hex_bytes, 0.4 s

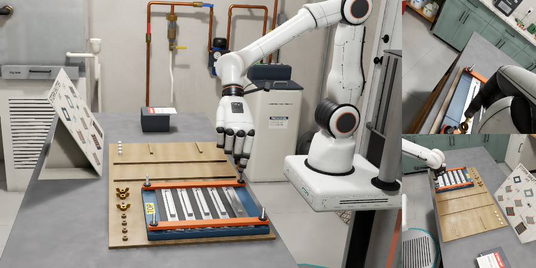R 143 536 1258, 0 100 0, 10 0 -100, 18, tips 21 39 176, 21 92 177, 9 64 89, -14 60 80, -31 59 72. Base. Camera 645, 2 34 94, 100 -5 0

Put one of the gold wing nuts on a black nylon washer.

8797D1861800800800FB5800800800800800800800800800800800800800800800800800800
